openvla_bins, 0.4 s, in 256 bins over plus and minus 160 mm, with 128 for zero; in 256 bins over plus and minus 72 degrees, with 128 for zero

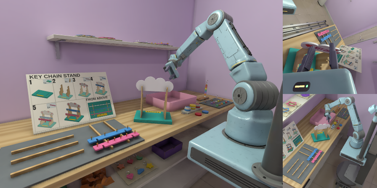R 146 -131 864, -42 47 -78, -50 -84 -23, 41. Base. Camera 1151, 3 -97 -24

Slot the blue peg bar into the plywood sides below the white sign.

77 136 89 139 165 87 144 128 128 128
